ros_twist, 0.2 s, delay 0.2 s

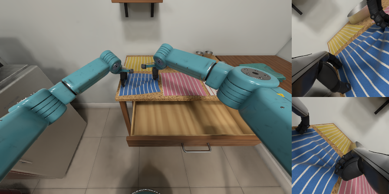R 741 -59 820, 2 0 -100, 100 0 2, 0, tips 18 43 122, 24 57 125, 4 56 125. L 739 137 795, 2 0 -100, -100 -1 -2, 59, tips 14 -10 124, 21 -83 125, 4 -83 125. Base. Head 0 47. Camera 219 0 1204, 68 0 -73, 0 -100 0

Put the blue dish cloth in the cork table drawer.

right_twist: {linear: {x: 0.000, y: 0.000, z: 0.000}, angular: {x: 0.00, y: 0.00, z: 0.00}}
right_gripper: {position: 0.000}
right_thumb: {thumb_x: 0.000, thumb_y: 0.000, thumb_z: 0.000}
right_index: {index_x: 0.000, index_y: 0.000, index_z: 0.000}
right_middle: {middle_x: 0.000, middle_y: 0.000, middle_z: 0.000}
left_twist: {linear: {x: 0.000, y: 0.000, z: 0.000}, angular: {x: 0.00, y: 0.00, z: 0.00}}
left_gripper: {position: 0.038}
left_thumb: {thumb_x: 0.000, thumb_y: -0.041, thumb_z: -0.005}
left_index: {index_x: 0.000, index_y: 0.029, index_z: -0.005}
left_middle: {middle_x: 0.000, middle_y: 0.015, middle_z: -0.005}
cmd_vel: {linear: {x: 0.000, y: 0.000}, angular: {z: 0.00}}
head: {pan: 0.00, tilt: 0.00}
